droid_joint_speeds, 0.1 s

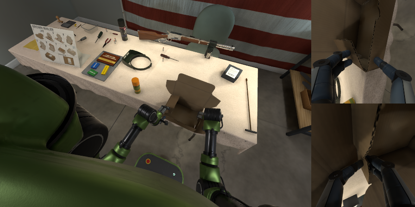R joints -14 -1 107 -23 -92 -69, 533 -120 786, 40 35 -85, -2 93 37, 0, tips 0 -6 143, 12 6 147, -12 8 146. L joints -11 -21 127 11 -93 2, 439 110 823, 75 -28 -60, -63 -2 -78, 52, tips 0 34 145, 12 -37 147, -12 -33 146. Torso joints 574. Base. Head 24 60. Camera 91 28 1563, 46 20 -87, 41 -91 0

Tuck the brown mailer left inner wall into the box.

[0.00, 0.00, 0.00, 0.00, 0.00, 0.00, 1.00, 0.000, -0.010, 0.010, 0.000, -0.009, -0.016, 0.000, -0.018, -0.010, -0.12, -0.13, -0.05, -0.12, 0.39, 0.19, 0.58, 0.000, 0.000, 0.000, 0.000, -0.009, 0.010, 0.000, 0.000, 0.000, 0.000, 0.000, 0.000, 0.00, 0.00, 0.00]
